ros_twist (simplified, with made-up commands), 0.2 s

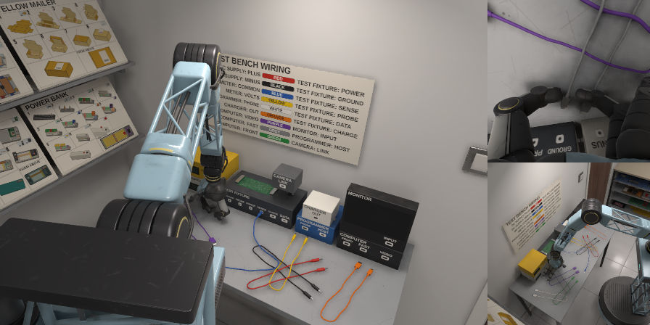R 767 52 3, 3 4 -100, 55 83 5, 21, tips 0 -23 157, 30 125 157, 0 21 160, -30 125 157. Base. Camera -403 -237 975, 85 12 -52, 15 -99 2

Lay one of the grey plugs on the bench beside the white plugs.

twist: {linear: {x: 0.008, y: -0.005, z: 0.002}, angular: {x: 0.00, y: 0.00, z: 0.00}}
gripper: {position: 0.012}
thumb: {thumb_x: 0.000, thumb_y: 0.016, thumb_z: -0.004}
index: {index_x: 0.000, index_y: 0.000, index_z: 0.000}
middle: {middle_x: 0.000, middle_y: -0.013, middle_z: 0.000}
ring: {ring_x: 0.000, ring_y: 0.000, ring_z: 0.000}
cmd_vel: {linear: {x: 0.000, y: 0.000}, angular: {z: 0.00}}
